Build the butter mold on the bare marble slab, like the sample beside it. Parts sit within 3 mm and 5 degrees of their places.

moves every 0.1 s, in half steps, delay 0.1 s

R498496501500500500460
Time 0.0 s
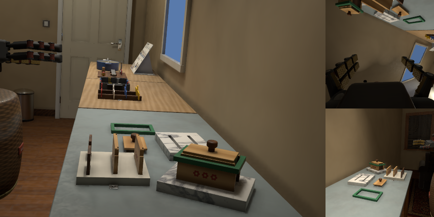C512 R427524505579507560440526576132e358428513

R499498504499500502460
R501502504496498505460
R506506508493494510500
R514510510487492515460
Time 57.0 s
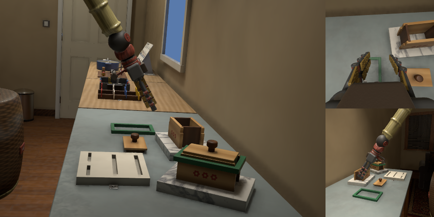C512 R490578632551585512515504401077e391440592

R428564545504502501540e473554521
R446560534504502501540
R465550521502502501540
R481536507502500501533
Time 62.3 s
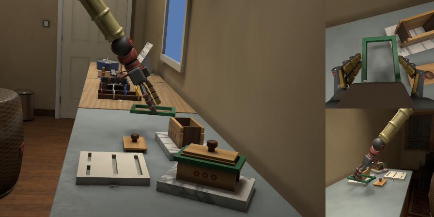C512 R502574627553585500490507401115e394445594

R533448452500542500500
R534458450498542499500
R532466449498542499500
R531472451498542499500
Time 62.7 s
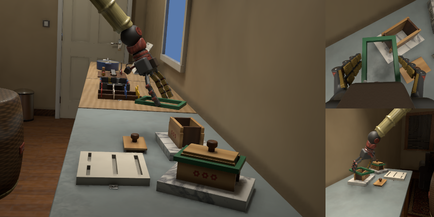C512 R509566618551585485462506408115e396444593

R531476451500542500500
R531482451500542500500
R529486450498542499500
R529490450498542499500
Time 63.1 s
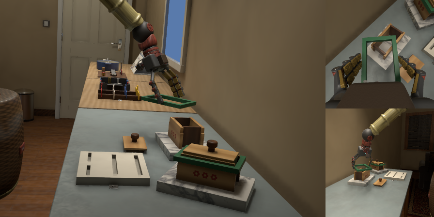C512 R516563607542585469434506425115e403448594

R529492452499540498500
R529496452501540498500
R529498450499540498500
R531504451498542499500
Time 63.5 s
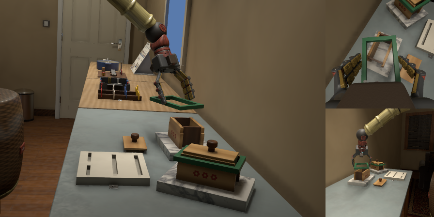C512 R522563598532585458415506447115e411453595

R531508453500540500500
R528514454500538500500
R526516456501536498500
R519524466498530499500
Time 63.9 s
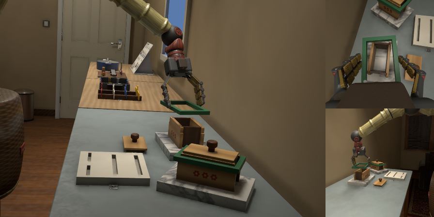C512 R528566590521585452405505469115e422462594

R514528475498522499500
R505528485
R500520494501504498500
R497508497501500498500
